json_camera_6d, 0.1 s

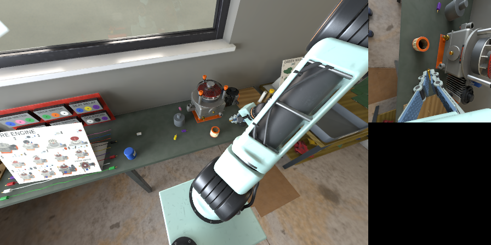R 296 -19 790, -20 13 97, -59 -81 -1, 6. Base. Camera 1539, 0 -61 -79
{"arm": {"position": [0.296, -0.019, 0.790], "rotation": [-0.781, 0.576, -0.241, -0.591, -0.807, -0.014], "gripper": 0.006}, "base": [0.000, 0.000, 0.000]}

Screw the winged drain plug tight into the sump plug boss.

{"arm": {"position": [0.297, -0.019, 0.791], "rotation": [-0.779, 0.589, -0.217, -0.589, -0.805, -0.074], "gripper": 0.000}, "base": [0.000, 0.000, 0.000]}
